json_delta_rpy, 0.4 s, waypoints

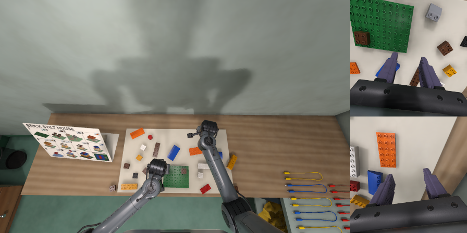R 417 -164 911, 0 1 -100, 92 40 0, 61. L 233 76 914, 0 0 -100, 5 100 0, 46. Base. Head 0 68. Camera 217 0 1765, 37 0 -93, 0 -100 0

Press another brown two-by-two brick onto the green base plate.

{"right": {"position": {"x": -8.6, "y": -38.9, "z": -40.1}, "rotation": {"roll": -0.3, "pitch": 0.1, "yaw": -13.3}}, "left": {"position": {"x": 14.8, "y": 152.9, "z": -23.6}, "rotation": {"roll": 0.1, "pitch": -0.3, "yaw": -2.1}}, "base": {"forward": 0.0, "left": 0.1, "turn_left": 0.0}, "head": {"pan": 0.1, "tilt": 0.0}}
